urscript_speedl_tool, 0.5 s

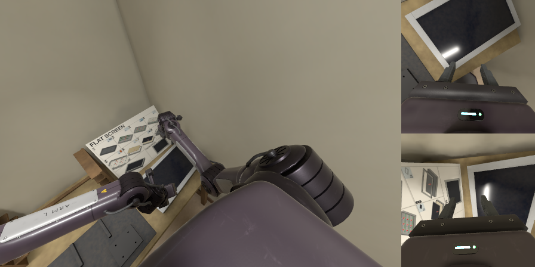R -194 628 532, -14 97 21, 79 24 -57, 60. L -148 626 216, 2 92 40, 94 -16 31, 60. Base. Head -43 47. Camera 781, 0 73 68, 100 0 0

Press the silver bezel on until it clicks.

halt
